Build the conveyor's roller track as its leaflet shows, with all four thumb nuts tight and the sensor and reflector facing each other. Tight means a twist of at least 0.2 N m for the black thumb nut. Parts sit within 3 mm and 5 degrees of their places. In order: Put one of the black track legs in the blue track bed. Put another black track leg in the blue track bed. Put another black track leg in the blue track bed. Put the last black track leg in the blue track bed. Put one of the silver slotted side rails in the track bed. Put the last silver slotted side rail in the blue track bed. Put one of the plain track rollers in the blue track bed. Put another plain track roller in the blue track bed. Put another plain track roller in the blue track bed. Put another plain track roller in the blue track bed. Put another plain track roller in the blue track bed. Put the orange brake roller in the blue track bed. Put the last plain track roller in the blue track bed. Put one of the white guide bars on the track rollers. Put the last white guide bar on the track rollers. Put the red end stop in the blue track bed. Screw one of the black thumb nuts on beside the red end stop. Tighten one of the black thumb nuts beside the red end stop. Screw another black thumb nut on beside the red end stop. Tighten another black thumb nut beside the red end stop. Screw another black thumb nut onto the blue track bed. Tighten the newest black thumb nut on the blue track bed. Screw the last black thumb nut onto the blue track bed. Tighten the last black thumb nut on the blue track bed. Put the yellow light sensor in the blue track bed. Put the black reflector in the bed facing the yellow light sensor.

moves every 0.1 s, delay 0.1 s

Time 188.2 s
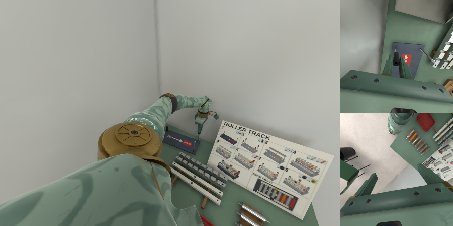C532 R591527217500600500468500595110e575495150 L551635406500600501442500418017e497558362 E572532

L499536499
L499533499
L499526499
L499517499
L499508499
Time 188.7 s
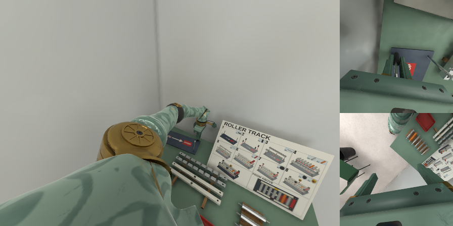C532 R591527217500600500468500595110e575495150 L551651406500600500442500418017e504568358 E572532

L499502499
hold
hold
L499500499499500500515
hold
hold
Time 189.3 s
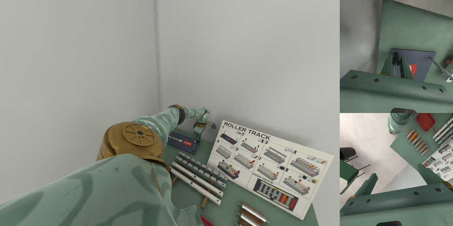C532 R591527217500600500468500595110e575495150 L551653405500600500442500418033e506569357 E572532

hold
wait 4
L501499500
hold
hold
hold
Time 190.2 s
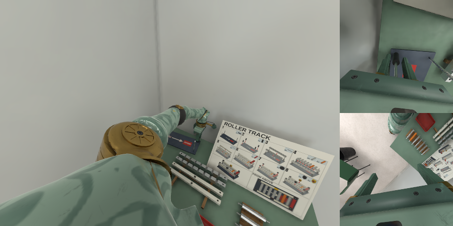C532 R591527217500600500468500595110e575495150 L551652405500600500442500418032e506569357 E572532

L499489500
L499476500
L499459500
L497449499
L486452496
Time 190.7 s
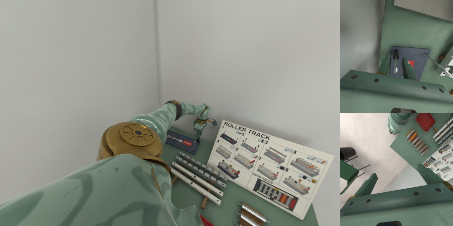C532 R591527217500600500468500595110e575495150 L551643405500600500442500418032e501563360 E572532

L472464493
L457482489
L447497486
L443504485
L442505484
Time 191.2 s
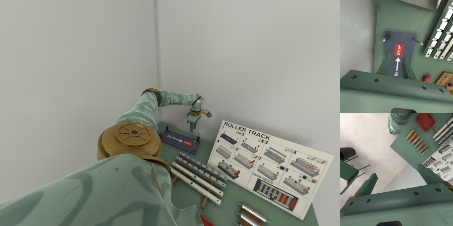C532 R591527217500600500468500595110e575495150 L535628401500600500442500418032e477552364 E572532

L442505483
L442505484
L442505484500500500500e454484483
L441506484
L442505484
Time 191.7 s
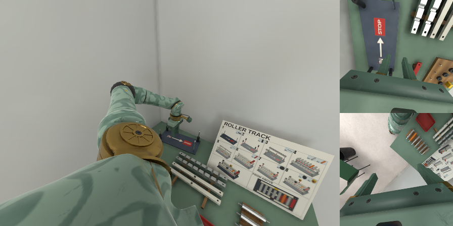C532 R591527217500600500468500595110e575495150 L504631392500600500442500418032e450543358 E572532

L442505484
L443505485e467487476
L443505485e468490474
L443505485e471490473
L443505484e474490473
